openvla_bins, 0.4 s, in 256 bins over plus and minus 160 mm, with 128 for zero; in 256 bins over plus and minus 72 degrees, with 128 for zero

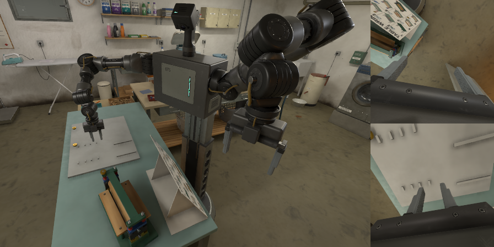R -560 95 1147, -4 86 52, 90 -19 39, 37. L 161 89 468, -5 85 52, 79 35 -51, 110. Base. Camera 1668, 5 -85 -52

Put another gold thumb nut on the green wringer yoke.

87 105 201 129 119 123 85 128 128 128 128 128 128 255 128 128 128
